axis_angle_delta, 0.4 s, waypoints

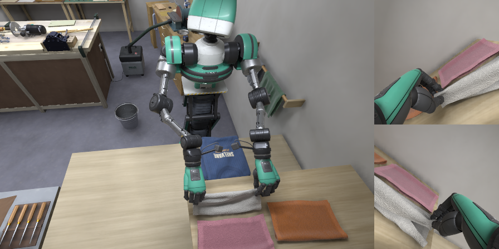R 726 -166 413, 29 0 -96, 96 -1 29, 0, tips 11 37 124, 21 50 125, 1 53 128, -13 47 122, -28 49 109. L 729 69 420, 30 0 -95, -95 0 -30, 2, tips 18 -35 124, 25 -53 127, 4 -51 126, -13 -48 122, -28 -50 109. Base. Camera 945 -255 1126, -63 10 -77, 13 99 2

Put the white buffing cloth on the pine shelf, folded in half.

right position: 0.0 0.0 0.0; thumb: 0.8 3.1 -1.4; index: -0.2 -1.8 -0.9; middle: 0.4 -1.3 -0.6; ring: 0.0 0.1 0.0; little: 0.0 0.1 0.0
left position: -0.3 0.0 0.4; gripper: 1.1; thumb: -0.4 0.2 0.0; index: -0.5 -0.9 -0.2; middle: 0.0 -1.1 -0.1; ring: 0.0 -1.2 0.0; little: 0.0 -1.3 0.0
base: 0.0 0.0 0.0
